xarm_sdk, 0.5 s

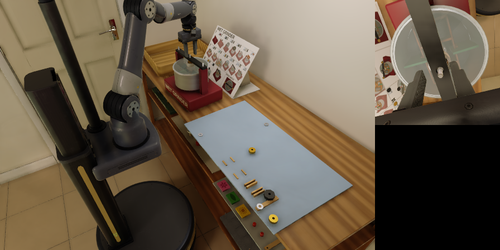R 511 274 259, 0 0 -100, -100 -6 0, 40. Base. Camera -44 -858 841, 31 70 -65, 89 -46 -7
arm.set_servo_cartesian([511.1, 274.1, 259.3, 180.0, -0.1, -86.7])
arm.set_gripper_position(308)
base.move(0.0, 0.0, 0.0)

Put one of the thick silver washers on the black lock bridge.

arm.set_servo_cartesian([549.7, 173.9, 285.2, 179.9, 0.0, -88.0])
